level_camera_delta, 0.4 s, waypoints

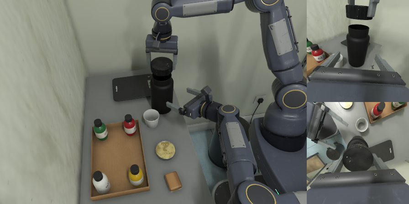R 18 526 684, 0 100 0, -99 0 14, 86. L 88 634 610, -65 28 71, 74 3 67, 110. Camera 771, -2 73 68, 100 3 0

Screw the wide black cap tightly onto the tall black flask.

R500500500500500500490 L491505510504496500500
